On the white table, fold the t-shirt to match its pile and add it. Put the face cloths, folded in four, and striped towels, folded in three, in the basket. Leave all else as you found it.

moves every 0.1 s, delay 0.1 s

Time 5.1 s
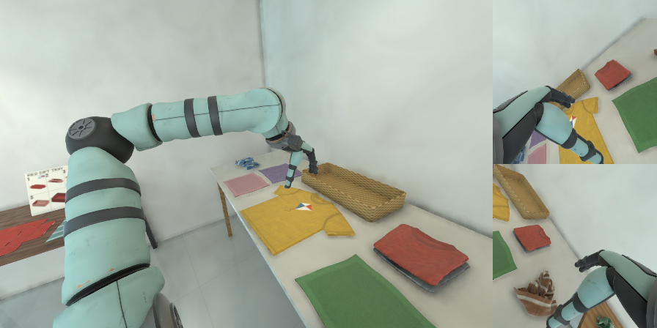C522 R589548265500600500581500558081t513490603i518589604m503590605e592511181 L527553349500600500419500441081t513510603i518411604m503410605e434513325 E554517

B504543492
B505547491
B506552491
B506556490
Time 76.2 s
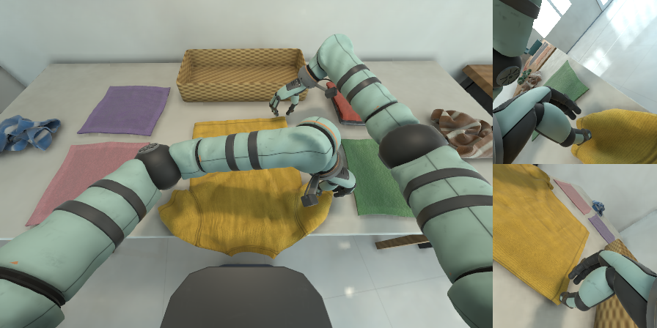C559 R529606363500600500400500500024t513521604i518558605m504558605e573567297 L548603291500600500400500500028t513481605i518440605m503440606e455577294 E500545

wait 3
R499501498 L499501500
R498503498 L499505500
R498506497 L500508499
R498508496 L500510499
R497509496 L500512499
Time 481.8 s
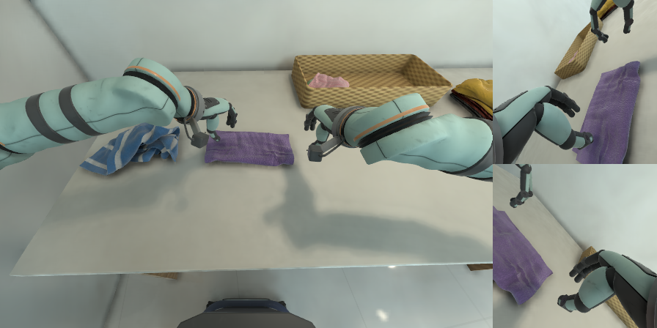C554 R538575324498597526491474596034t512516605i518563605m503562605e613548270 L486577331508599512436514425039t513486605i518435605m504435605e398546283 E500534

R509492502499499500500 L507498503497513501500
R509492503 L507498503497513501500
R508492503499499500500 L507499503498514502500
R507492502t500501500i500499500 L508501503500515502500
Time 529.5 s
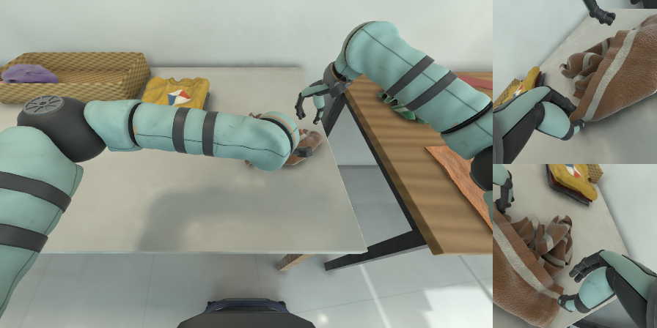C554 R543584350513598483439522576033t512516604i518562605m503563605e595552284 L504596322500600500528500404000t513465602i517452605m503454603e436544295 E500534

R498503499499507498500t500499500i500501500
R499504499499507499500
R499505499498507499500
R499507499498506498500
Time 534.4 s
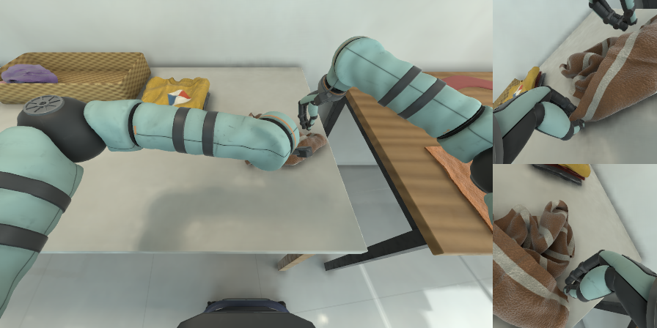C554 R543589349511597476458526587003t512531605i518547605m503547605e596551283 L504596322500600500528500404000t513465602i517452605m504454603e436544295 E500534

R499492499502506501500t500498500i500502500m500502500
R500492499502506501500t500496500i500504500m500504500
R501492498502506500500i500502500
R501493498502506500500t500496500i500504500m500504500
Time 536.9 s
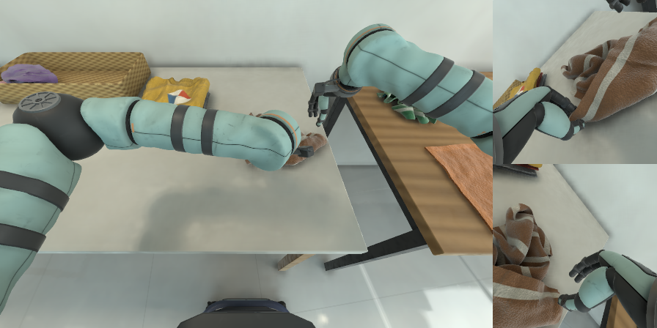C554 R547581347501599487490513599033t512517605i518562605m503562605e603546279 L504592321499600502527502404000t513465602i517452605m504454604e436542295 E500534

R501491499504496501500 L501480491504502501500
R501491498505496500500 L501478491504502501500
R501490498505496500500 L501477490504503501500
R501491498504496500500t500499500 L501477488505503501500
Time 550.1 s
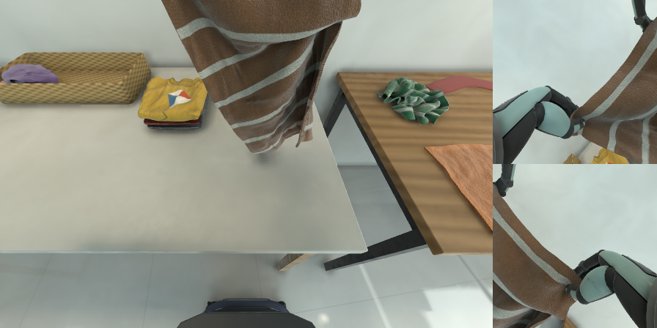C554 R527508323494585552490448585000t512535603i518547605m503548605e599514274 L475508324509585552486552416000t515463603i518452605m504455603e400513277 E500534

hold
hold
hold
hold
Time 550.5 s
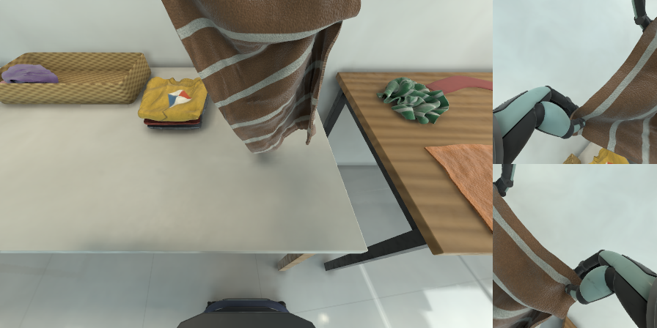C554 R527508323494585552490448585000t512535603i518547605m503548605e599514274 L475508324509585552486552416000t515463603i518452605m504455603e400513277 E500534

hold
hold
hold
hold
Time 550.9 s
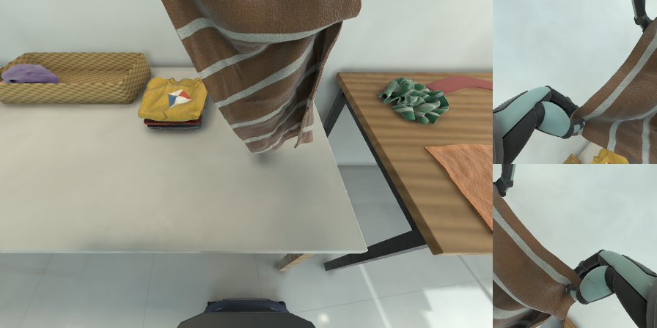C554 R527508323494585552490448585000t512535603i518547605m503548605e599514274 L475508324509585552486552416000t515463603i518452605m504455603e400513277 E500534

hold
hold
hold
hold
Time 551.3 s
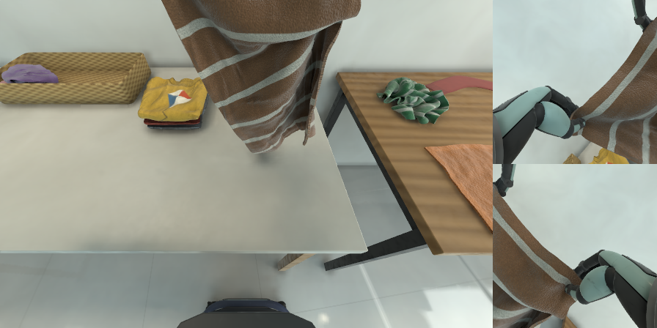C554 R527508323494585552490448585000t512535603i518547605m503548605e599514274 L475508324509585552486552416000t515463603i518452605m504455603e400513277 E500534

hold
hold
hold
hold
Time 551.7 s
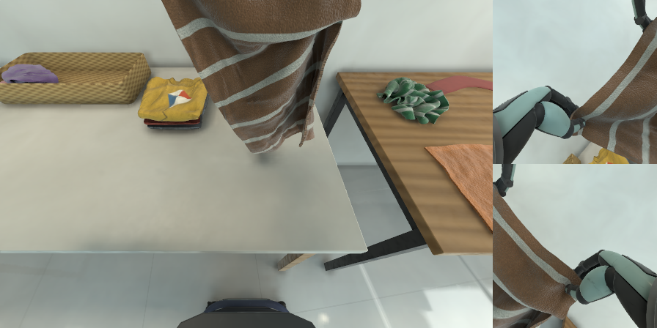C554 R527508323494585552490448585000t512535603i518547605m503548605e599514274 L475508324509585552486552416000t515463603i518452605m504455603e400513277 E500534

hold
hold
Rt502511496i499491497m500496498
Rt502507498i499494498m500497499
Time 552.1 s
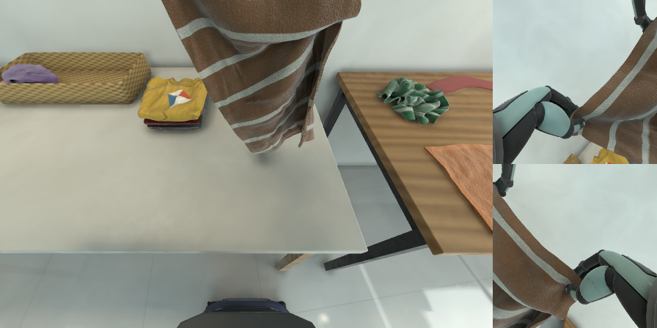C554 R527508323494585552490448585000t512535603i518548605m503548605e599514274 L475508324509585552486552416000t515463603i518452605m504455603e400513277 E500534

R500495499t502505499i499495498
R500491498t502504499i500496498m501498499
R500490498t502503499i500497499
R499490498t501502499
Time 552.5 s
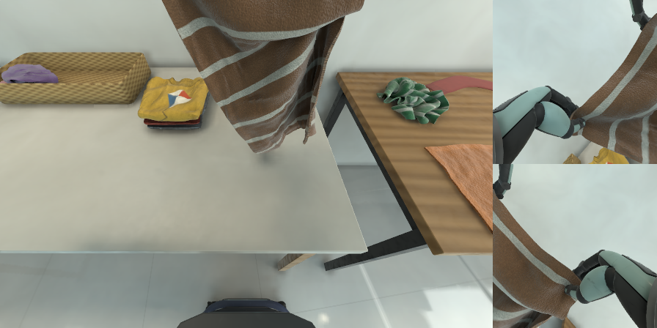C554 R527505323494585552490448585001t512534603i518548605m504549605e599513274 L475508324509585552486552416000t515463603i518452605m504455603e400513277 E500534

R500491499t501502500m500498500
R500492499t501501500i500498500m500499500
hold
R500497498
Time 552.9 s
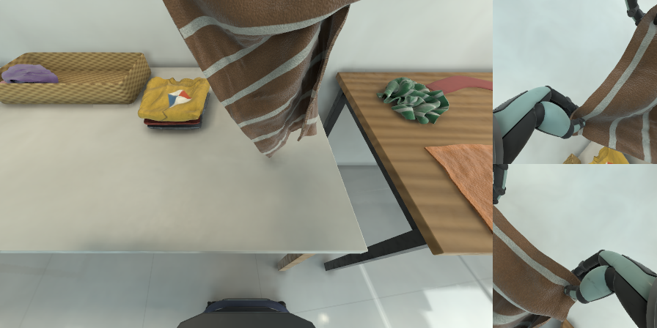C554 R527503323494585552490448585002t512533604i518547605m504548605e598511274 L475508324509585552486552416000t515463603i518452605m504455603e400513277 E500534

hold
hold
hold
hold
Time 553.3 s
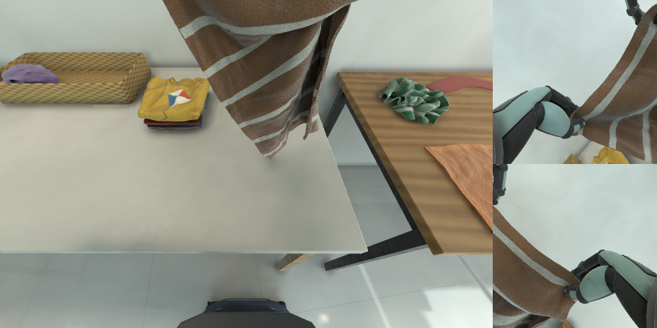C554 R527502323494585552490448585002t512533604i518547605m504548605e598511274 L475508324509585552486552416000t515463603i518452605m504455603e400513277 E500534

hold
hold
hold
hold
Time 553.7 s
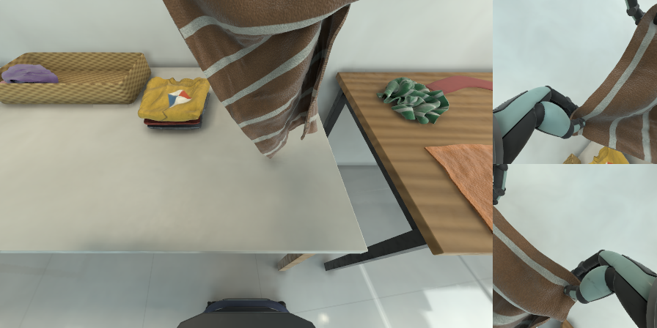C554 R527502323494585552490448585002t512533604i518547605m504548605e598511274 L475508324509585552486552416000t515463603i518452605m504455603e400513277 E500534

hold
hold
hold
R500497503 L500495502
R500495507t501506498i499496498m500497499 L500492507
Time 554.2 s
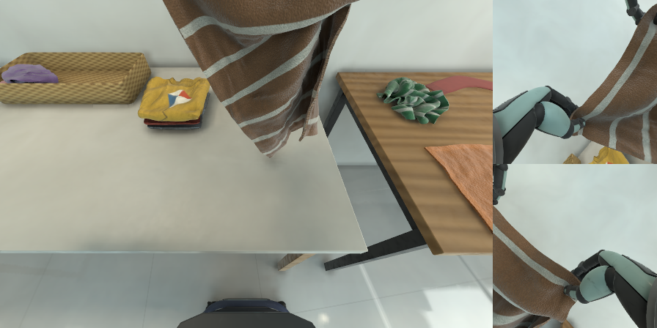C554 R527502323494585552490448585002t512533604i518547605m504548605e598511274 L475508324509585552486552416000t515463603i518452605m504455603e400513277 E500534

R500493512t502513496i499492497m500495498 L500488513
R500492516t503519492i499488495m500493497 L500485516500501500500
R501491518 L500483517
R501491517i499487495 L500483517
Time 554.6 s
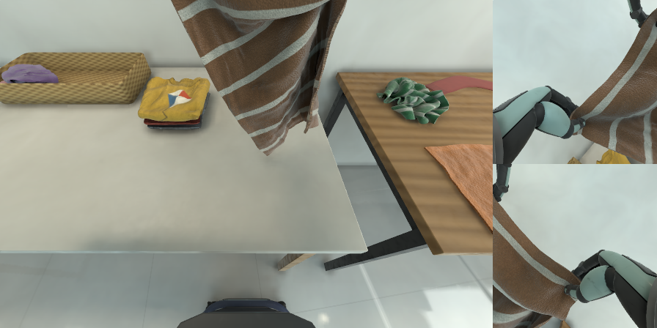C554 R527500329494586551490448585000t512534604i518546605m503547605e596512276 L475503330509585551485552416000t515463603i518452605m504455603e403513279 E500534

R500492513t503518492e493507508 L500486513
R500494508m500494497e492506508 L500490508
R500497503i498489495e496505505 L500494504
Rm501493497e500502501
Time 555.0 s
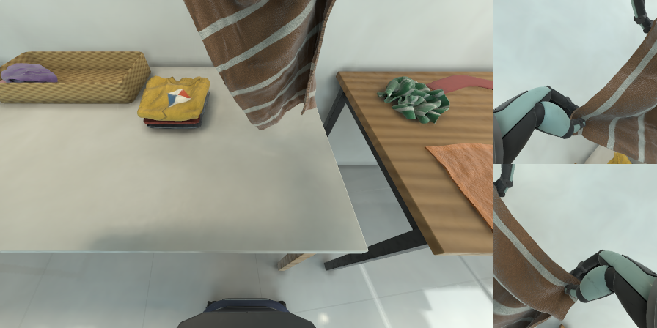C554 R527497335494586551490448585000t512534604i519544605m503546605e592514279 L475497336509586551485552416000t515463603i518452605m504455603e407512280 E500534

R500498498
hold
hold
hold
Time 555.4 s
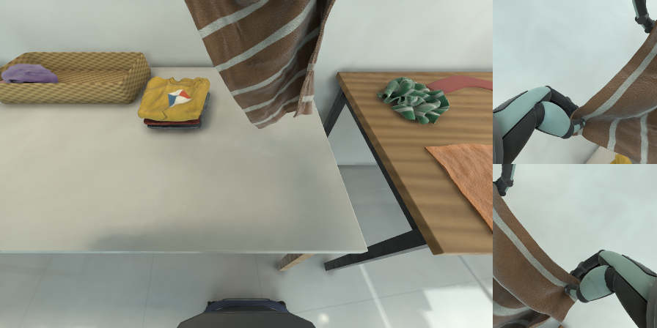C554 R527497335494585552490448585000t512534604i518545605m504546605e593513279 L476497337509585551485552416000t515463603i518452605m504455603e407512281 E500534

hold
B500504500
B499511500
B498518499
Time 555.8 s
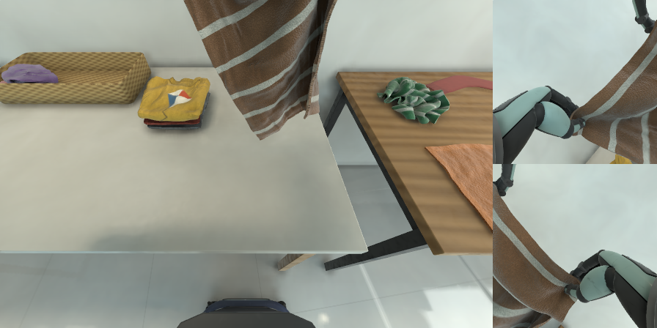C554 R527497335493585552490448585000t512534604i518545605m504546605e592513279 L476497337509585551485552416000t515463603i518452605m504455603e406512280 E500534

R494498498 B498526499
B497533499
B496540499
B496546499
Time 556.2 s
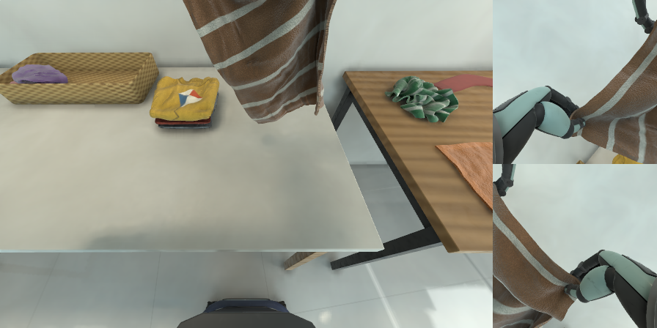C554 R527497335493585552490448585000t512534604i518545605m504546605e592513279 L475497336509585551485552416000t515463603i518452605m504455603e406512280 E500534

B495551499
B495556499
B495560499
B494564498
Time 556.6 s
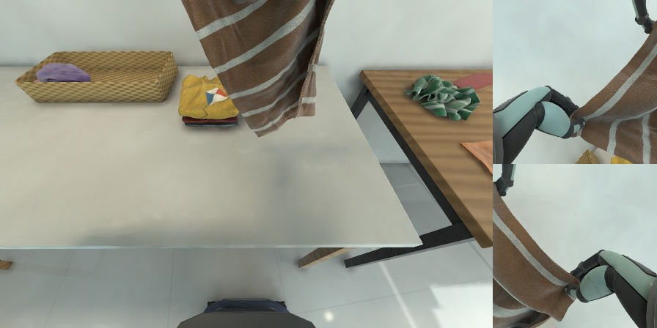C554 R527497335493585552490448585000t512534604i518545605m504546605e589513279 L475497336509585551485552416000t515463603i518452605m504455603e403512280 E500534

B494567498
B494569499
B493569499
B493569498
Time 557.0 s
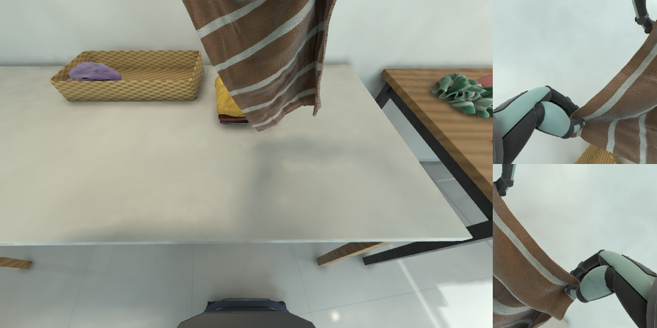C554 R527497335494585552490448585000t512534604i518545605m504546605e592513279 L476497336509585551485552416000t515463603i518452605m504455603e407512281 E500534

B494569498
B494568499
L500499499 B494565499
B495562498
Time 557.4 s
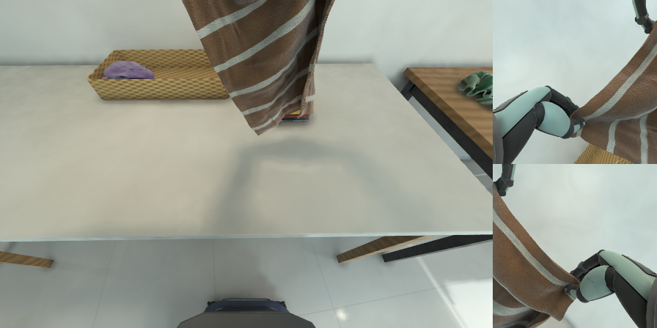C554 R527497335494585552490448585000t512534604i518545605m504546605e593514279 L476497337509585551485552416000t515463603i518452605m504455603e407512281 E500534

B495558498
B495553499
B495548499
B496542499
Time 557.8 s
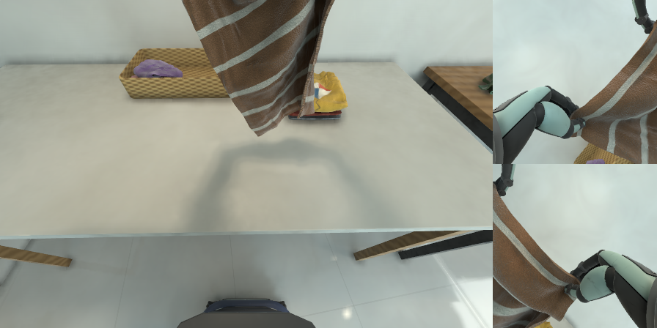C554 R527497335494585552489448585000t512534604i518545605m504546605e591513278 L475497336509585551485552416000t515463603i518452605m504455603e405512280 E500534

B497536499
B498529499
B498522499
B498514500
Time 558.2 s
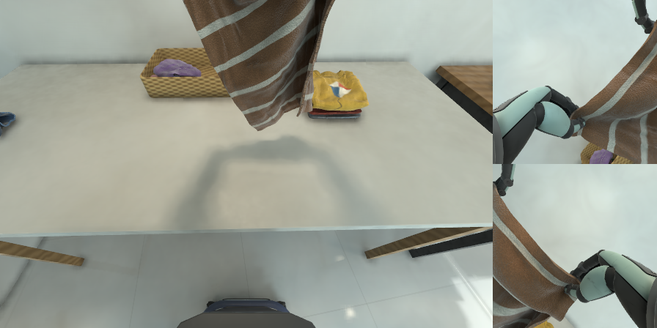C554 R527497335494585552489448585000t512534604i518545605m504546605e593514279 L476497337510585551485552416000t515463603i518452605m504455603e407512280 E500534

B499507500
hold
hold
hold
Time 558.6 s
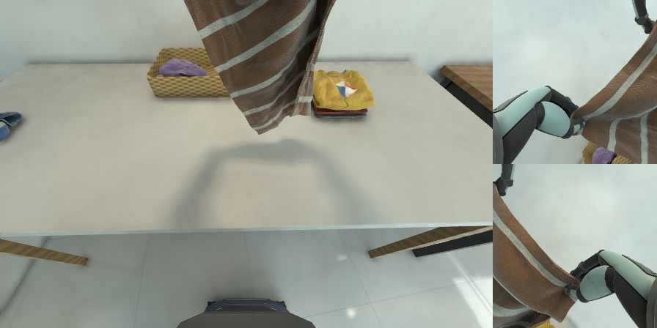C554 R527497335494585552490448585000t512534604i518545605m504546605e593514279 L476497336509585551485552416000t515463603i518452605m504455603e407512281 E500534

hold
hold
hold
hold
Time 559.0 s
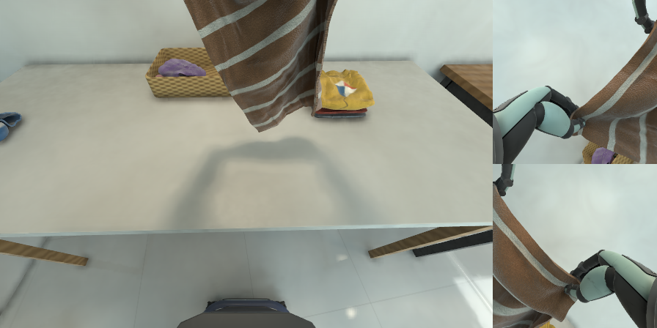C554 R527497335494585552490448585000t512534604i518545605m504546605e593513279 L475497336509585551485552416000t515463603i518452605m504455603e407512280 E500534

hold
hold
hold
hold
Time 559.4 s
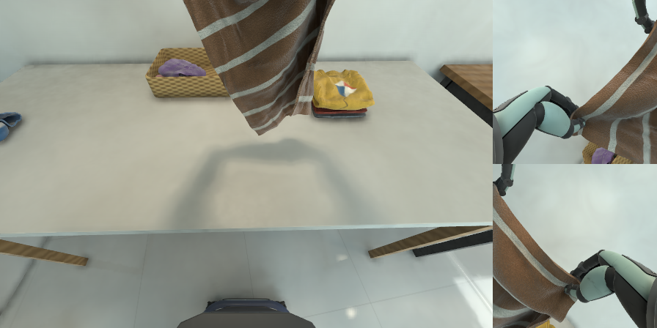C554 R527497335494585552490448585000t512534604i518545605m504546605e593513279 L475497336509585551485552416000t515463603i518452605m504455603e407512280 E500534

hold
hold
hold
hold
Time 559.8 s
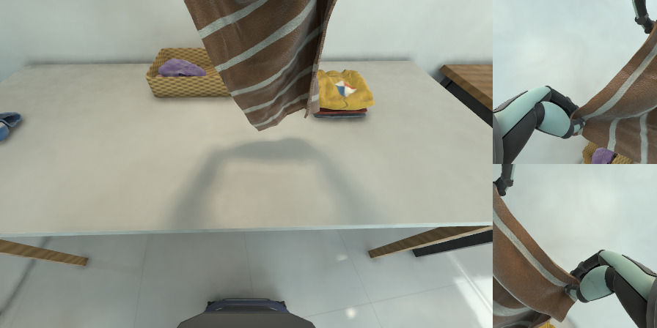C554 R527497335494585552490448585000t512534604i518545605m504546605e593513279 L475497336509585551485552416000t515463603i518452605m504455603e407512280 E500534

hold
hold
hold
hold
